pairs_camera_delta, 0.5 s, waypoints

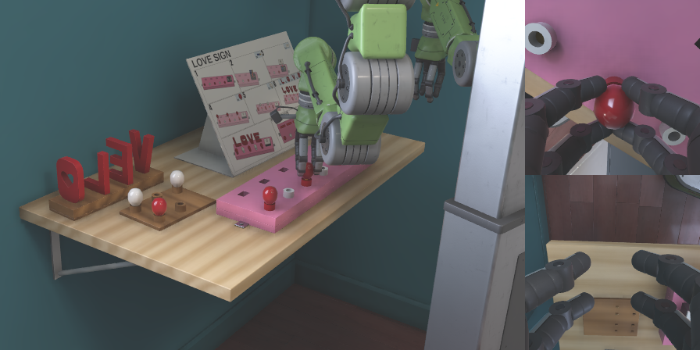R 416 -207 1919, -4 92 40, -49 33 -81, 30, tips 18 -23 146, 18 23 147, -18 23 146, -18 -23 147. L 103 -15 1696, -3 92 39, -7 -40 92, 10, tips 19 14 146, 18 -12 146, -18 -6 146, -18 7 146. Base. Camera 732, 4 -92 -40

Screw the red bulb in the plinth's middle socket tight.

R: position x=-1 y=+0 z=+0 grip=-1 index index_x=+0 index_y=+0 index_z=+0 middle middle_x=+0 middle_y=+1 middle_z=+0 ring ring_x=+0 ring_y=+0 ring_z=+0 | L: position x=-3 y=+1 z=-1 rotation rx=-2.4 ry=+61.2 rz=+26.4 grip=-10 thumb thumb_x=-1 thumb_y=-6 thumb_z=-2 index index_x=+0 index_y=+11 index_z=-5 middle middle_x=+0 middle_y=+6 middle_z=-2 ring ring_x=+0 ring_y=-7 ring_z=-3 | base forward=+0 left=+0 turn_left=+0.0
